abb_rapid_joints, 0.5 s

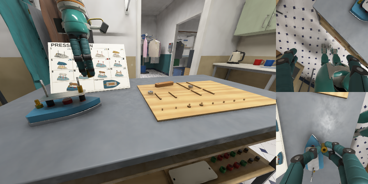R joints 135 -21 128 99 75 85 -18, 473 -206 159, -6 -2 -100, -88 48 4, 3, tips 0 -9 145, 12 15 147, -12 6 146. L joints 102 64 -44 119 -62 112 -4, 338 155 308, 0 0 -100, 0 -100 0, 126, tips 0 75 145, 12 -74 147, -12 -74 147. Torso joints 466. Base. Head -52 23. Camera 165 -73 211, 57 -72 -39, -78 -62 0
T_ROB_R: MoveAbsJ [135.2,-21.4,128.2,98.8,75.0,85.3,-17.5], vmax, fine, tool0;
T_ROB_R: g_MoveTo 2.8;
T_ROB_R: Set_thumb [0.0,-9.2,145.4];
T_ROB_R: Set_index [11.5,15.0,146.9];
T_ROB_R: Set_middle [-11.5,6.3,146.3];
T_ROB_L: MoveAbsJ [101.8,63.6,-44.3,119.3,-62.3,111.7,-3.5], vmax, fine, tool0;
T_ROB_L: g_MoveTo 126.1;
T_ROB_L: Set_thumb [0.0,75.1,145.4];
T_ROB_L: Set_index [11.5,-74.0,146.6];
T_ROB_L: Set_middle [-11.5,-74.0,146.6];
Set_torso [465.9];
Set_base [0.0,0.0,0.0];
Set_head [-51.6,23.0];

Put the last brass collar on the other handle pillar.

T_ROB_R: MoveAbsJ [129.1,-16.1,127.3,66.4,74.1,90.0,8.1], vmax, fine, tool0;
T_ROB_R: g_MoveTo 0.0;
T_ROB_R: Set_thumb [0.0,1.8,140.4];
T_ROB_R: Set_index [11.5,1.0,140.8];
T_ROB_R: Set_middle [-11.5,4.8,145.9];
T_ROB_L: MoveAbsJ [101.7,63.6,-44.3,119.3,-62.3,111.6,-3.6], vmax, fine, tool0;
Set_base [-0.1,0.0,0.0];
Set_head [-51.5,22.9];
